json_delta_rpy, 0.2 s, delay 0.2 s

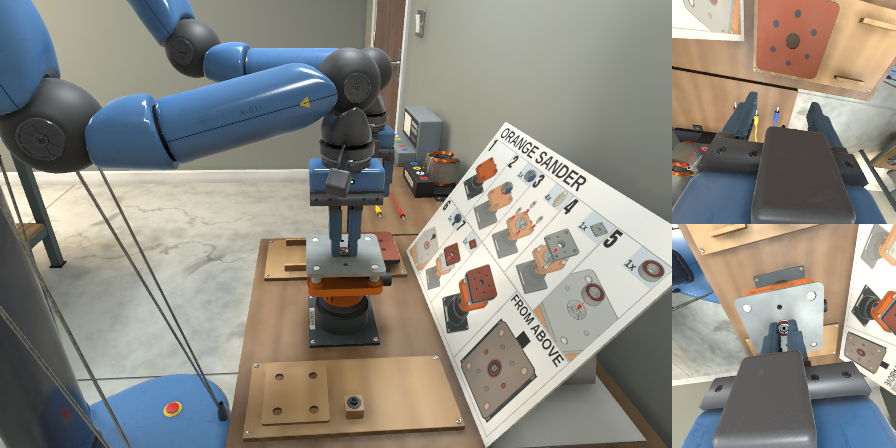R 499 -162 132, 0 0 -100, 100 -5 0, 13. L 573 83 109, 0 0 -100, -100 4 0, 72. Base. Camera 424 -671 443, 11 87 -47, 99 -11 2

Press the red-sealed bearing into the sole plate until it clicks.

{"right": {"position": {"x": -1.5, "y": -0.3, "z": -7.1}}}
